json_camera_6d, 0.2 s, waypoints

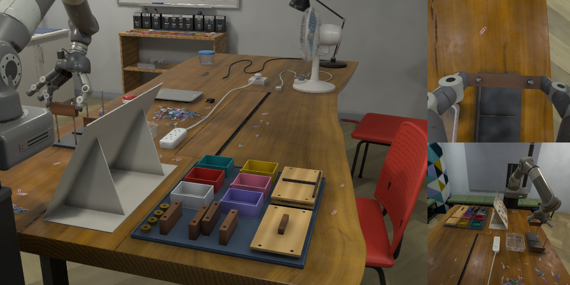R -493 -132 1637, -18 97 -14, -94 -13 31, 94, tips 0 -52 177, 30 126 155, 0 65 178, -30 126 156. Base. Camera 609, 0 -94 -35
{"arm": {"position": [-0.493, -0.132, 1.637], "rotation": [-0.282, -0.182, -0.942, -0.943, -0.128, 0.307], "gripper": 0.094, "thumb": [0.000, -0.052, 0.177], "index": [0.030, 0.126, 0.155], "middle": [0.000, 0.065, 0.178], "ring": [-0.030, 0.126, 0.156]}, "base": [0.000, 0.000, 0.000]}

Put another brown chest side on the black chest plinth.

{"arm": {"position": [-0.493, -0.102, 1.648], "rotation": [-0.292, -0.182, -0.939, -0.942, -0.118, 0.315], "gripper": 0.080, "thumb": [0.000, -0.037, 0.176], "index": [0.030, 0.126, 0.156], "middle": [0.000, 0.046, 0.179], "ring": [-0.030, 0.126, 0.156]}, "base": [0.000, 0.000, -0.001]}
